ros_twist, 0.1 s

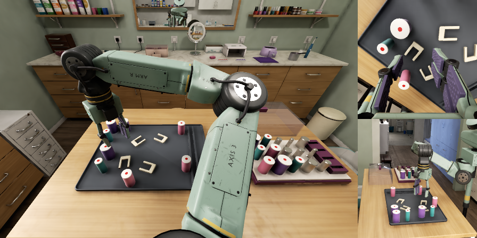R 575 219 127, 0 -1 -100, 73 -68 0, 52. Base. Camera 242 1 474, 78 1 -63, 1 -100 0

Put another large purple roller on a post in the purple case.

twist: {linear: {x: 0.008, y: 0.135, z: -0.052}, angular: {x: 0.00, y: 0.00, z: 0.00}}
gripper: {position: 0.052}
cmd_vel: {linear: {x: 0.000, y: 0.000}, angular: {z: 0.00}}
